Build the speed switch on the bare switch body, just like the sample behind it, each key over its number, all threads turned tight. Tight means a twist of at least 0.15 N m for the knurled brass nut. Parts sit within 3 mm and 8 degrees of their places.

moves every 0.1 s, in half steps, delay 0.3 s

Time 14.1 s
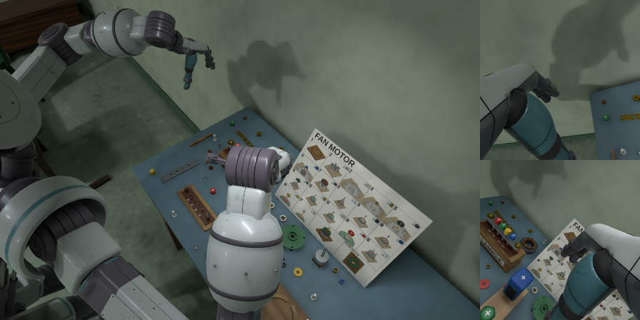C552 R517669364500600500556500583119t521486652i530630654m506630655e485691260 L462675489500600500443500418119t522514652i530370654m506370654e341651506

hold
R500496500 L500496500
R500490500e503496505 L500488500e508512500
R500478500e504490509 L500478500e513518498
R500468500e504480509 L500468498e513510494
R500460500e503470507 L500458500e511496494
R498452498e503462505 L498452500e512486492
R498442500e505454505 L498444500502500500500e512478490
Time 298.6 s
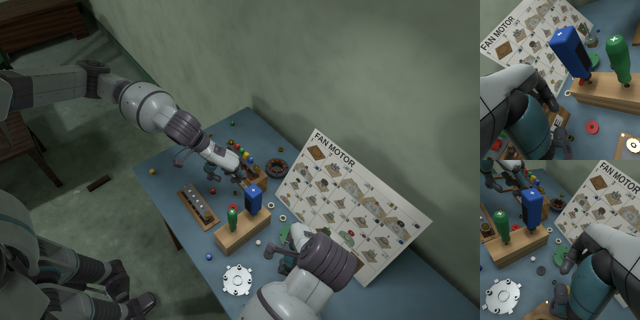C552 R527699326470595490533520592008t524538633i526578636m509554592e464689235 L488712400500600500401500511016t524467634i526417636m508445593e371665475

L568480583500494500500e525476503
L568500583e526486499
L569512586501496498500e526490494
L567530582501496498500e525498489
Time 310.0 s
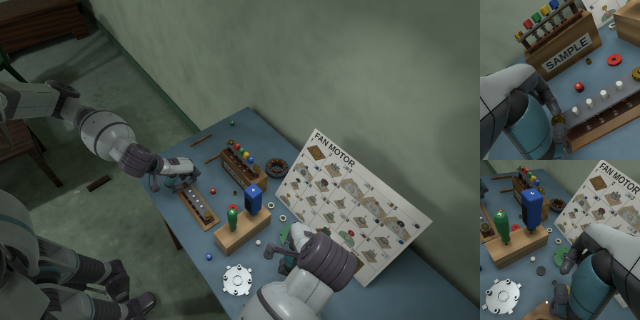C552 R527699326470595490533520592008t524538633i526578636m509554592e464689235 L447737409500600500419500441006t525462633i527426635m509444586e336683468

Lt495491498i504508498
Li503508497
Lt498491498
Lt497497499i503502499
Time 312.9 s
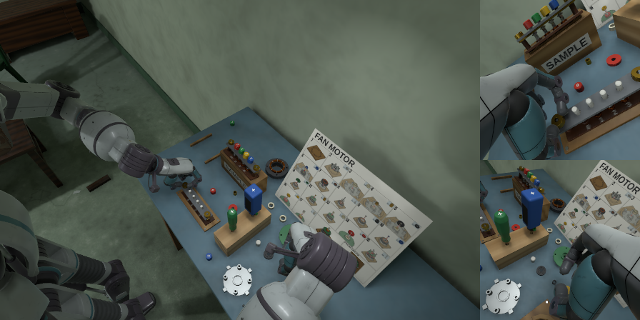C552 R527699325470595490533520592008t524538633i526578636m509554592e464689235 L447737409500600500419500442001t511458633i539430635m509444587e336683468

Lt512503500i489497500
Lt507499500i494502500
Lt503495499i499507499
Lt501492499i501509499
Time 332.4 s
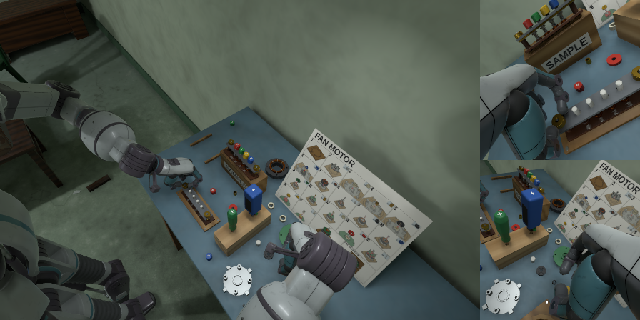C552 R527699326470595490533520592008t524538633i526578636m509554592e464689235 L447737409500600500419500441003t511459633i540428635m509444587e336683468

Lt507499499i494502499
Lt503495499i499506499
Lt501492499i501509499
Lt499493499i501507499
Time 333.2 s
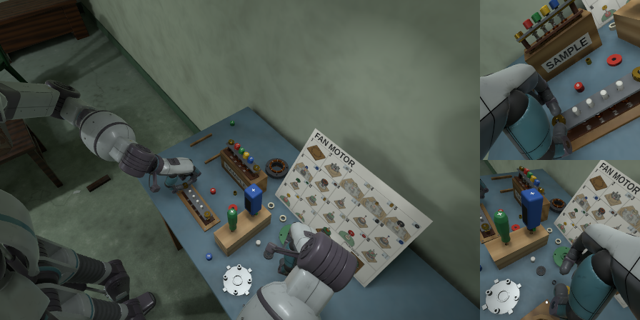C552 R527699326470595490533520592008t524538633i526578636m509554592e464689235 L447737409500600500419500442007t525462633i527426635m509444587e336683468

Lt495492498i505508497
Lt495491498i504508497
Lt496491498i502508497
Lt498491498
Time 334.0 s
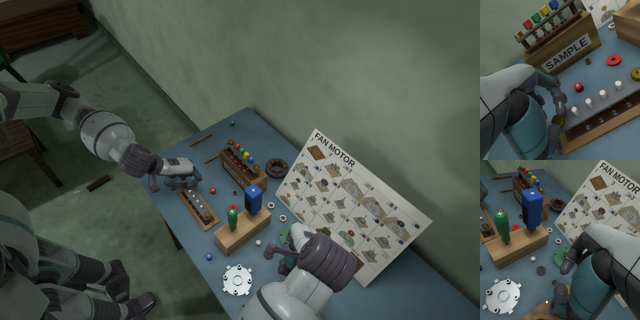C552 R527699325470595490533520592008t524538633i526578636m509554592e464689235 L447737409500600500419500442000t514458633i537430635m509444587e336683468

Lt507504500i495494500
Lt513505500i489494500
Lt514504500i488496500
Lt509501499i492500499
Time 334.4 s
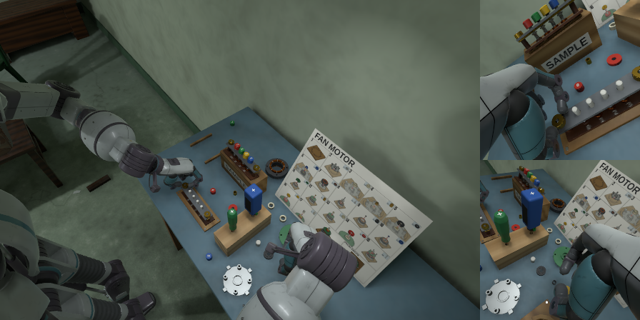C552 R527699326470595490533520592008t524538633i526578636m509554592e464689235 L447737409500600500419500441004t510460633i540428635m509444587e336683468

Lt504497499i497505499
Lt501493498i500508498
Lt499492499i501508499
hold
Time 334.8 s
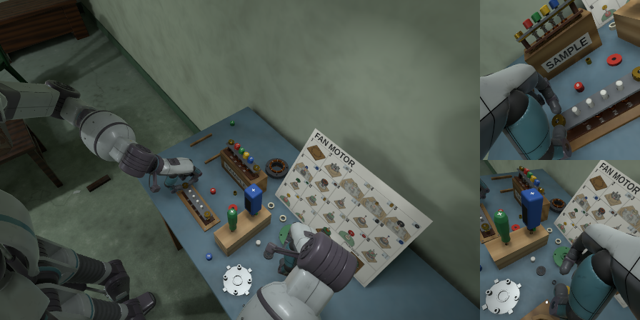C552 R527699326470595490533520592008t524538633i526578636m509554592e464689235 L447737409500600500419500441011t525465633i527422635m509444587e336683468

Lt498494498i502506498
Lt497494498i503506497
Lt496493498i504507497
Lt495492498i504507497
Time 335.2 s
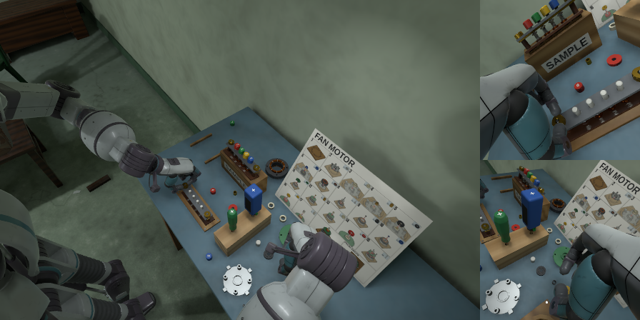C552 R527699326470595490533520592008t524538633i526578636m509554592e464689235 L447737409500600500419500442007t525462633i527426636m509444587e336683468

Lt495491498i504508497
Lt496491498i503508498
Lt497491498i502508498
Lt497497500i503503500
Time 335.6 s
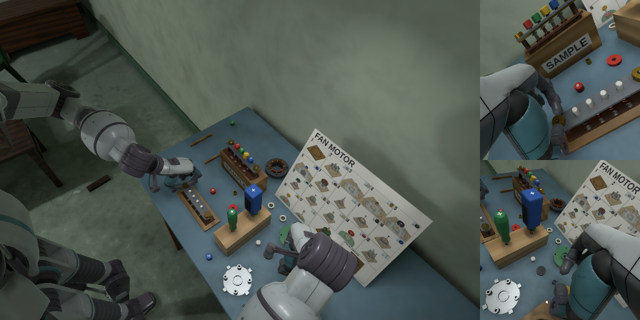C552 R527699326470595490533520592008t524538633i526578636m509554592e464689235 L447737409500600500419500442006t520461633i531426635m509444587e336683468

Lt496499500i503500500
Lt496502500i504497500
Lt498503500i502496500
Lt504504499i497494499
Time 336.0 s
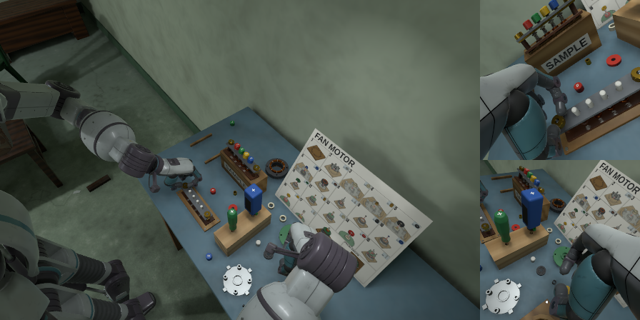C552 R527699325470595490533520592008t524538633i526578636m509554592e464689235 L447737409500600500419500442000t513458633i538431635m509444587e336683468

Lt511505499i491494499
Lt514504500i487495500
Lt511502500i490498500
Lt506499500i495502500
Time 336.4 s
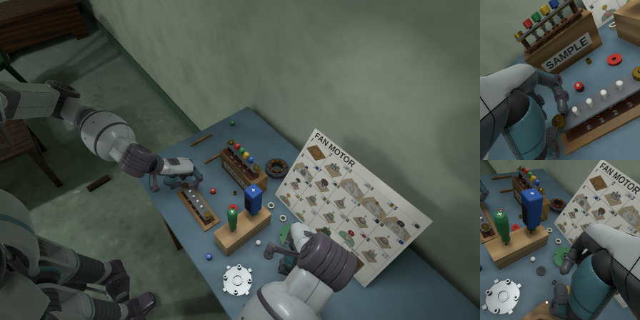C552 R527699326470595490533520592008t524538633i526578636m509554592e464689235 L447737409500600500419500441005t511461633i539427635m509444587e336683468

Lt502495499i499507499
Lt501492499i501508499
Lt499493498i501507498
hold
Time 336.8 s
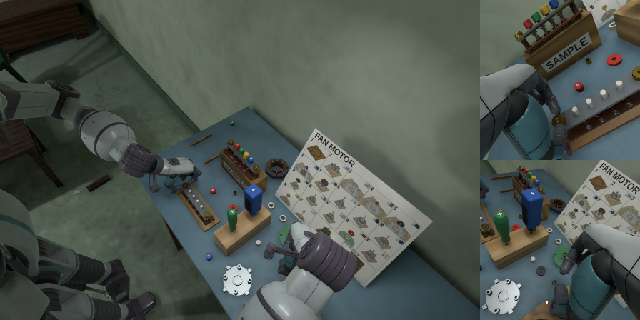C552 R527699326470595490533520592008t524538633i526578636m509554592e464689235 L447737409500600500419500441010t525464633i527423635m509444587e336683468

Lt497494498i502506498
Lt496493498i504507498
Lt495493498i505507498
Lt495492498i505508498
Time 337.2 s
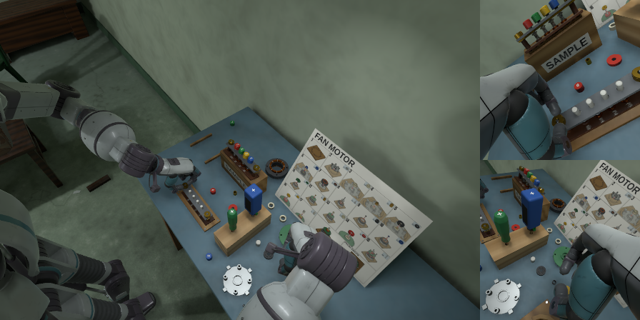C552 R527699326470595490533520592008t524538633i526578636m509554592e464689235 L447737409500600500419500441007t525462633i527426635m509444587e336683468

Lt496491498i504508497
Lt497491498
Lt499491498i501507497
Lt497498500i503501500
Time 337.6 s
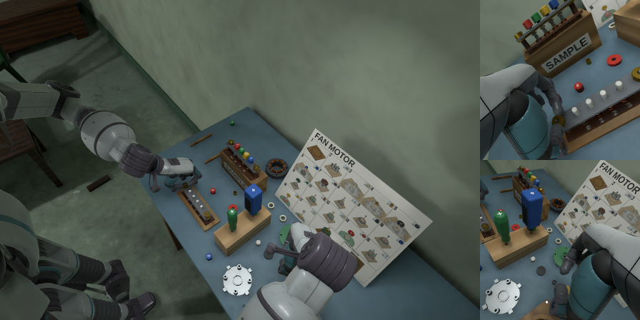C552 R527699326470595490533520592008t524538633i526578636m509554592e464689235 L447737409500600500419500441004t519461633i533428635m509444587e336683468

Lt495501500i503498500
Lt496502499i503496500
Lt501504500i499494500
Lt508505500i493494500
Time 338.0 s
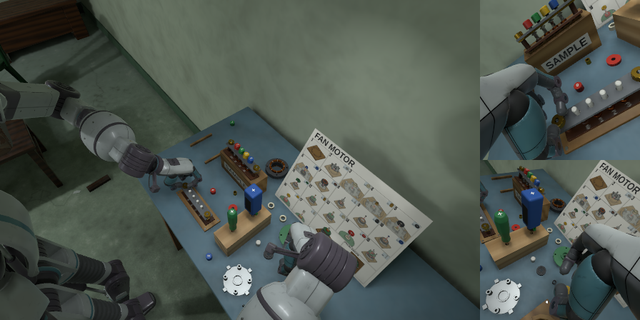C552 R527699325470595490533520592008t524538633i526578636m509554592e464689235 L447737409500600500419500442000t514458633i538431635m509444587e336683468

Lt514505500i488494500
Lt513504500i488496500
Lt508500499i493501499
Lt504496499i498506499
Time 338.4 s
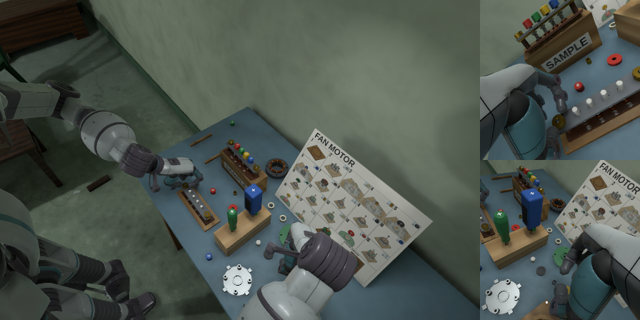C552 R527699326470595490533520592008t524538633i526578636m509554592e464689235 L447737409500600500419500441007t513461633i538425635m509444587e336683468

Lt501493499i501509499
Lt499493499i501508499
Li501506498
Lt498494498i502505497
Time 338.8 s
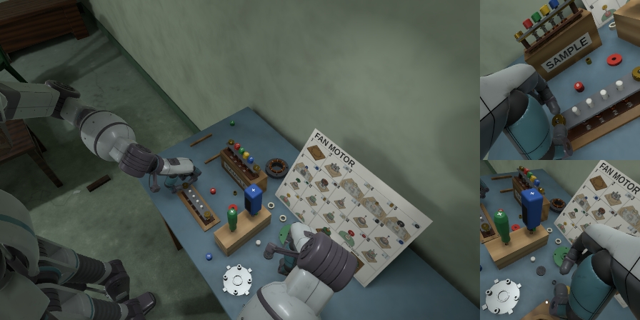C552 R527699326470595490533520592008t524538633i526578636m509554592e464689235 L447737409500600500419500441009t526463632i526424634m509444587e336683468

Lt496494498i503506497
Lt495493498i504506498
Lt495493498i505507498
Lt495492498i504508497
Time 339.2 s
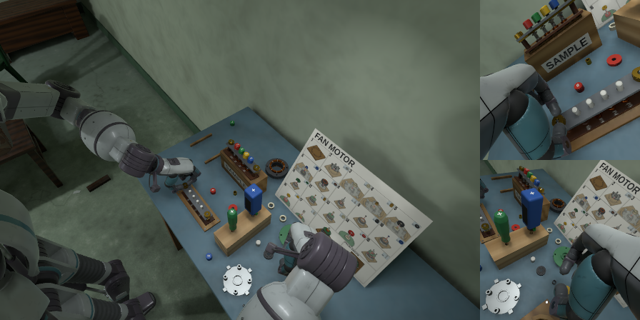C552 R527699326470595490533520592008t524538633i526578636m509554592e464689235 L447737409500600500419500441006t525461633i527426635m509444587e336683468

Lt496491498i503508497
Li502508497
Lt497497500i503502500
Lt496500500i503499500
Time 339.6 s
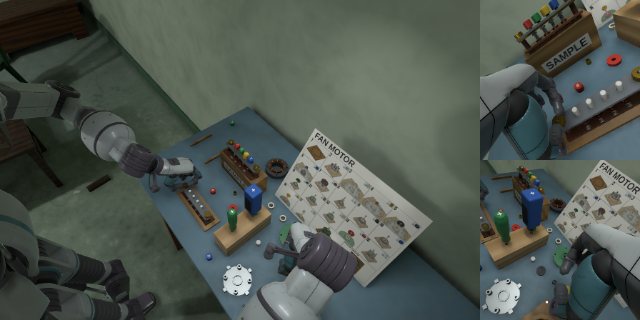C552 R527699326470595490533520592008t524538633i526578636m509554592e464689235 L447737409500600500419500442004t518460633i534428635m509444587e336683468

Lt496502500i503496500
Lt499504500i501495500
Lt506505500i496494500
Lt512505500i490494500
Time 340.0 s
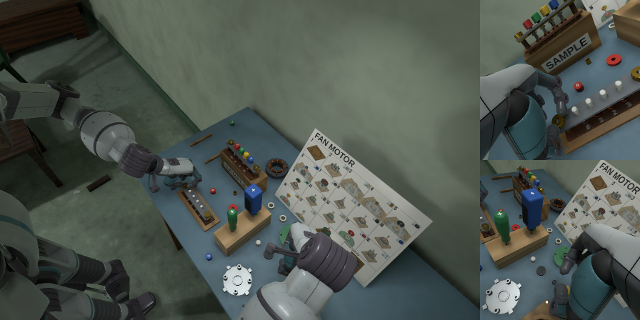C552 R527699326470595490533520592008t524538633i526578636m509554592e464689235 L447737409500600500419500442001t512458633i539430635m509444587e336683468

Lt514504500i487496500
Lt510501500i491499500
Lt505498499i496504499
Lt501494499i500507499
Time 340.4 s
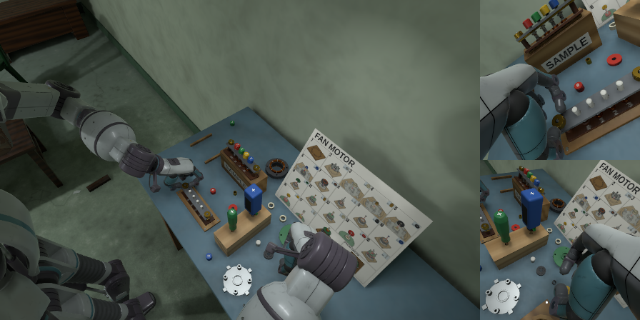C552 R527699326470595490533520592008t524538633i526578636m509554592e464689235 L447737409500600500419500441009t516463633i535423635m509444587e336683468

Lt500492498i501508498
Lt499493499
Lt498494498i501506498
L500502500t497494498i503506498
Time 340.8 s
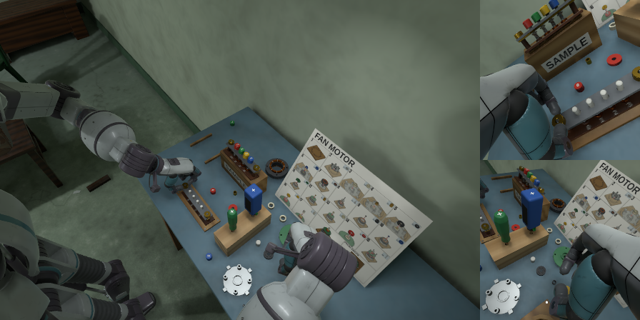C552 R527699326470595490533520592008t524538633i526578636m509554592e464689235 L447737409500600500419500441008t526463632i527425635m509444587e336683468

Lt496494498i504507498
Lt495493498i505507497
Lt495492498i505508497
Lt496491498i504509497
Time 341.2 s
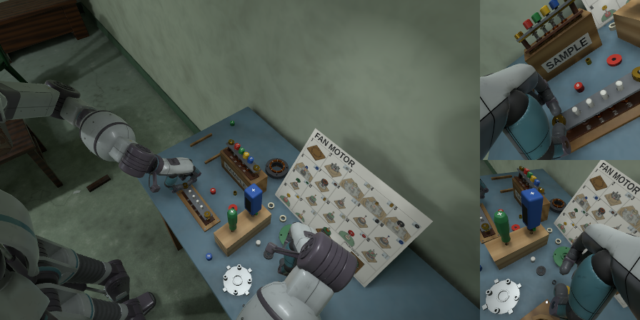C552 R527699326470595490533520592008t524538633i526578636m509554592e464689235 L447737409500600500419500442006t524461633i528426635m509444587e336683468

Lt497491498
Lt499491499i500507498
Lt496499500i502500500
Lt495501500i503497500
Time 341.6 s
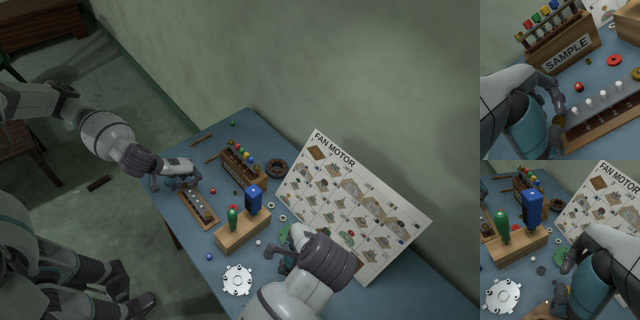C552 R527699325470595490533520592008t524538633i526578636m509554592e464689235 L447737409500600500419500442002t516459633i536429635m509444587e336683468

Lt497503500
Lt503505500i499494500
Lt510505500i492494500
Lt514505500i488494500
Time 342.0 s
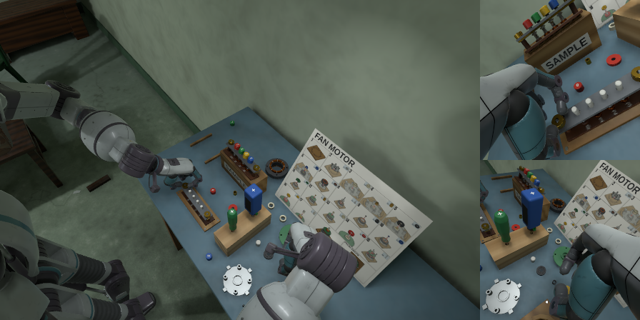C552 R527699326470595490533520592008t524538633i526578636m509554592e464689235 L447737409500600500419500442001t511458633i539429635m509444587e336683468

Lt512503500i489497500
Lt507499499i494502499
Lt503495499i499506499
Lt501492498i501509498
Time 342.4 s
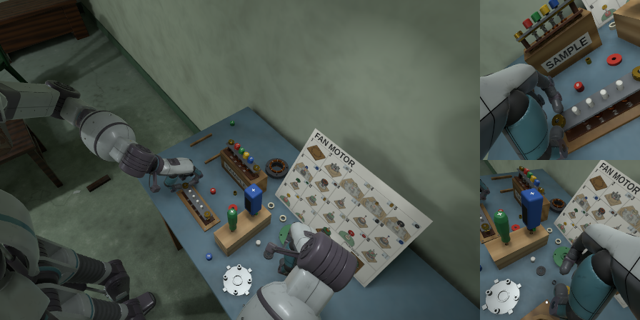C552 R527699326470595490533520592008t524538633i526578636m509554592e464689235 L447737409500600500419500441011t521464633i530422635m509444587e336683468

Lt499493499
Li501506498
Lt497494498i502506498
Lt496494498i503507498
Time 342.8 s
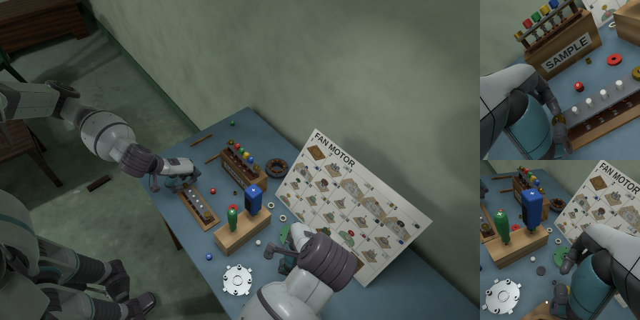C552 R527699326470595490533520592008t524538633i526578636m509554592e464689235 L447737409500600500419500441007t526462632i527425635m509444587e336683468

Lt495493498i504507498
Lt495492498i504508498
Lt495491498i504508498
Lt497491498i503508497
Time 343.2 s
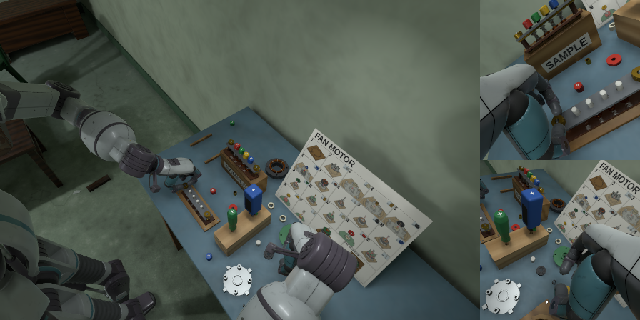C552 R527699326470595490533520592008t524538633i526578636m509554592e464689235 L447737409500600500419500441006t522461633i529426635m509444587e336683468

Lt498491498
Lt497497500i503501500
Lt496500500i503498500
Lt496502500i503497500
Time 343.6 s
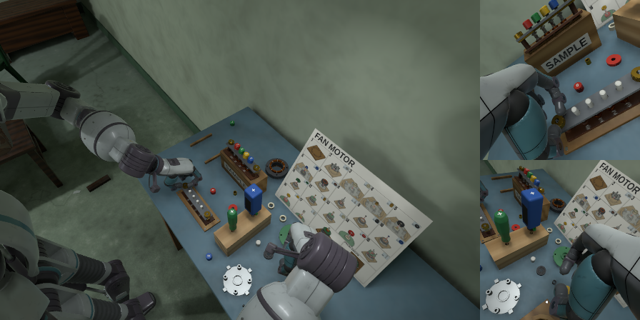C552 R527699325470595490533520592008t524538633i526578636m509554592e464689235 L447737409500600500419500442001t515459633i536430635m509444587e336683468

Lt500505500i500495500
Lt507505500i495494500
Lt513505500i489494500
Lt514503500i488496500
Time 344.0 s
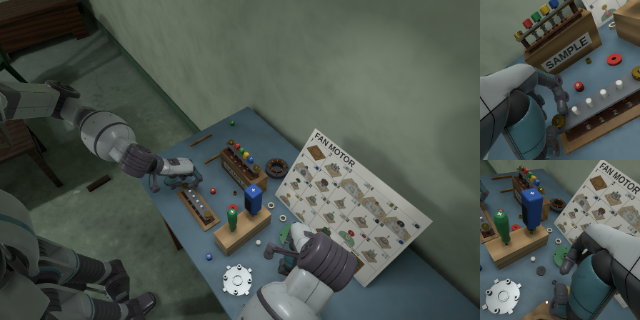C552 R527699326470595490533520592008t524538633i526578636m509554592e464689235 L447737409500600500419500441002t510459633i540428635m509444587e336683468

Lt509501499i492500499
Lt504497499i497504499
Lt501493498i500508498
Lt499493498i501508498
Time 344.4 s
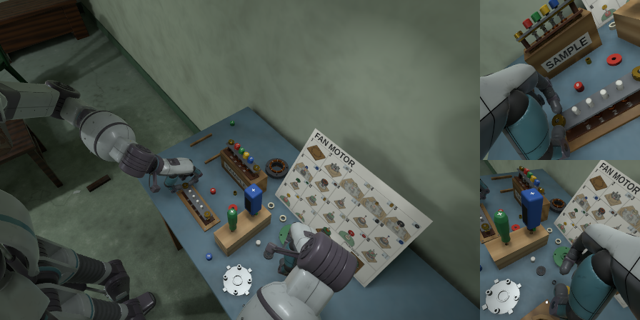C552 R527699326470595490533520592008t524538633i526578636m509554592e464689235 L447737409500600500419500441011t524464633i528422635m509444587e336683468

hold
Lt498494498i502506498
Lt497494498i503506498
Lt495493498i504506498
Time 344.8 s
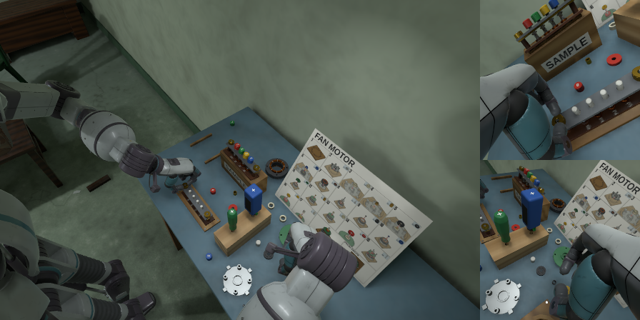C552 R527699326470595490533520592008t524538633i526578636m509554592e464689235 L447737409500600500419500441006t525462633i527426635m509444587e336683468

Lt495493498i505507498
Lt495492498i504508498
Lt496491499i503508498
Lt497491498i501508497
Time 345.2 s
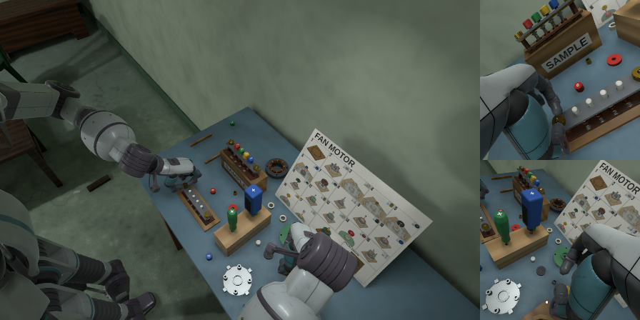C552 R527699326470595490533520592008t524538633i526578636m509554592e464689235 L447737409500600500419500441005t520461633i532427635m509444587e336683468

Lt496497500i503503500
Lt496499500i503500500
Lt496502500i504497500
Lt498503500i502496500
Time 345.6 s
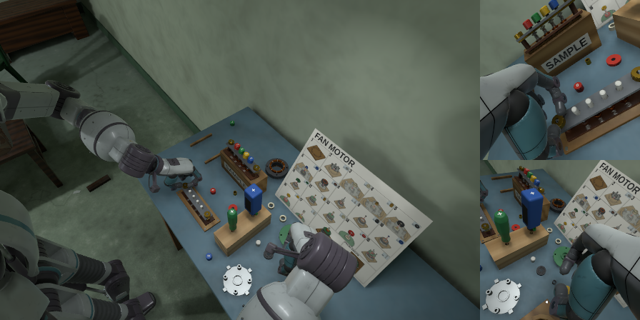C552 R527699325470595490533520592008t524538633i526578636m509554592e464689235 L447737409500600500419500442000t514458633i537431635m509444587e336683468

Lt504505500i497494500
Lt511505500i491494500
Lt514504500i487495500
Lt512502499
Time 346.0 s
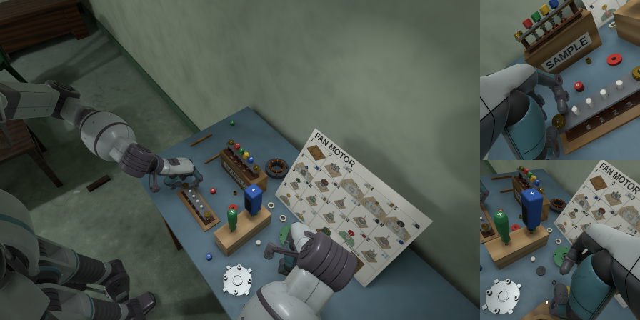C552 R527699326470595490533520592008t524538633i526578636m509554592e464689235 L447737409500600500419500441004t510460633i540428635m509444587e336683468

Lt506499499i495502499
Lt502495499i499507499
Lt501492499i501509498
Lt499493499
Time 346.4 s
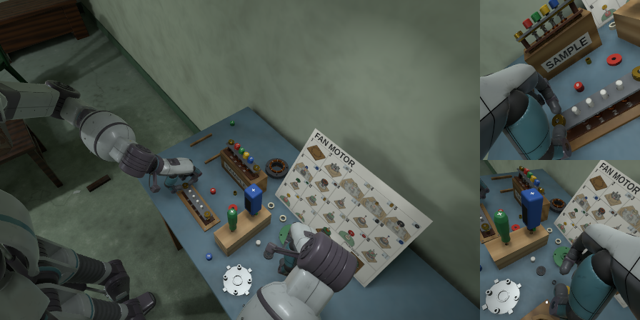C552 R527699326470595490533520592008t524538633i526578636m509554592e464689235 L447737409500600500419500441011t525464633i527422635m509444587e336683468

Lt498494499
Lt497494498i502506497
Lt496494498i504507497
Lt495493498i505507497
Lt495492498i505508497
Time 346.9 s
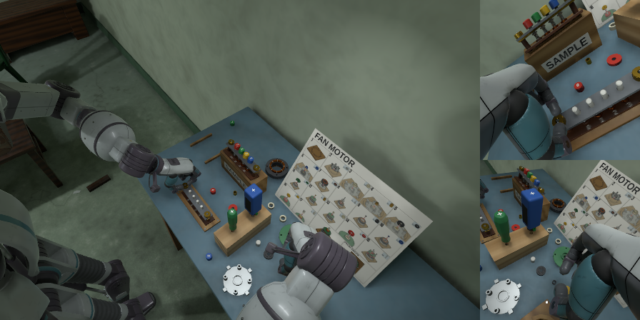C552 R527699326470595490533520592008t524538633i526578636m509554592e464689235 L447737409500600500419500442006t525461633i527426636m509444587e336683468

Lt496491498i504509497
Lt497491498i502509497
Lt498491498
Lt496498500i502501500
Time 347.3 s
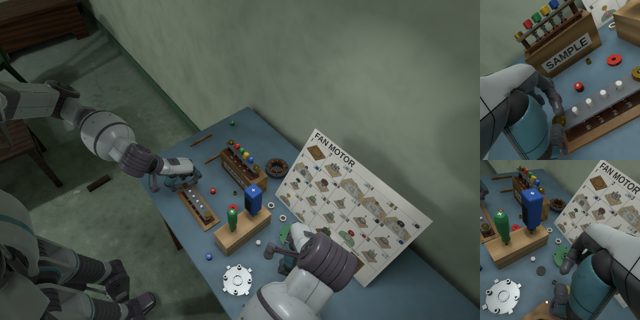C552 R527699326470595490533520592008t524538633i526578636m509554592e464689235 L447737409500600500419500442005t519461633i533427636m509444587e336683468

Lt496501500i503497500
Lt497503500
Lt501505500i499495500
Lt508505500i493494500
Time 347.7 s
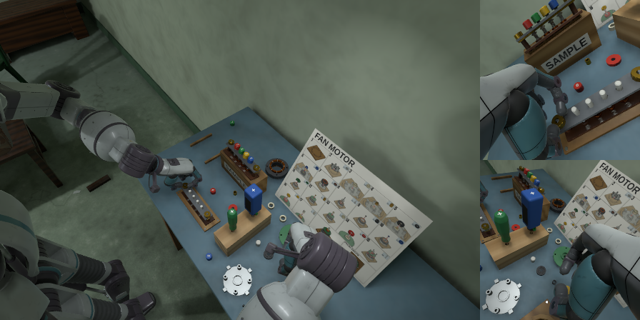C552 R527699325470595490533520592008t524538633i526578636m509554592e464689235 L447737409500600500419500442000t513457633i538431635m509444587e336683468

Lt513505500i488494500
Lt513503500i489496500
Lt508500499i493501499
Lt504496499i498506499
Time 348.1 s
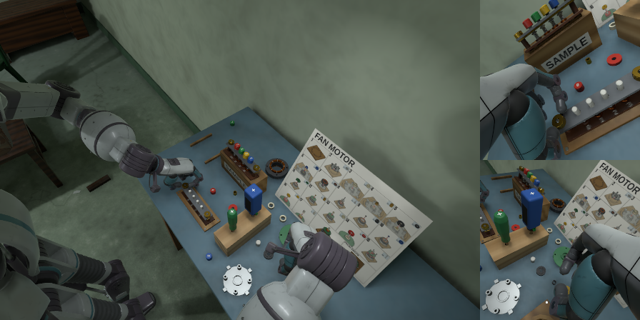C552 R527699326470595490533520592008t524538633i526578636m509554592e464689235 L447737409500600500419500441007t513462633i537425635m509444587e336683468

Lt501493498i500509498
Lt499493499i501508499
Li501506498
Lt498494499i502506498
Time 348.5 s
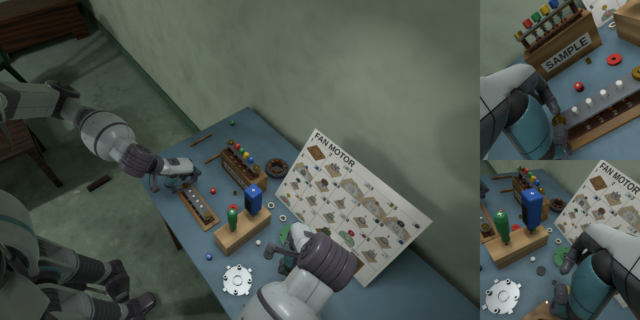C552 R527699326470595490533520592008t524538633i526578636m509554592e464689235 L447737409500600500419500441009t526463632i526424635m509444587e336683468

Lt497493498i504506497
Lt496493498
Lt495492498i505507498
Lt495492498i504508498
